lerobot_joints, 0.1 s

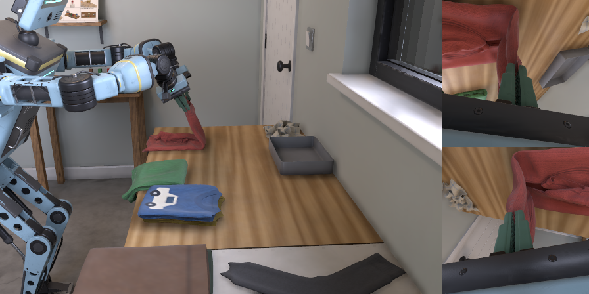R joints 121 25 -83 77 -98 63 -42, 687 -65 169, 43 36 -82, -89 0 -46, 3. L joints 118 24 -78 77 -102 67 -42, 687 68 169, 43 -35 -83, 89 1 46, 3. Torso joints 364. Base. Camera 747 -1608 602, 4 93 -36, 100 -5 0
{"right_j1.pos": 121.0, "right_j2.pos": 24.6, "right_j3.pos": -83.2, "right_j4.pos": 76.9, "right_j5.pos": -98.5, "right_j6.pos": 63.5, "right_j7.pos": -41.7, "right_grip.pos": 3, "left_j1.pos": 118.1, "left_j2.pos": 24.2, "left_j3.pos": -78.2, "left_j4.pos": 76.7, "left_j5.pos": -101.8, "left_j6.pos": 67.1, "left_j7.pos": -41.7, "left_grip.pos": 3, "t1.pos": 363.8, "forward.pos": 0.0, "left.pos": 0.0, "turn_left.pos": 0.0}

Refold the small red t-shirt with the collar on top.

{"right_j1.pos": 119.9, "right_j2.pos": 28.5, "right_j3.pos": -84.8, "right_j4.pos": 86.6, "right_j5.pos": -104.6, "right_j6.pos": 60.9, "right_j7.pos": -34.8, "right_grip.pos": 0, "left_j1.pos": 116.4, "left_j2.pos": 28.4, "left_j3.pos": -79.4, "left_j4.pos": 86.6, "left_j5.pos": -107.1, "left_j6.pos": 64.7, "left_j7.pos": -35.4, "left_grip.pos": 0, "t1.pos": 363.8, "forward.pos": 0.0, "left.pos": 0.0, "turn_left.pos": 0.0}
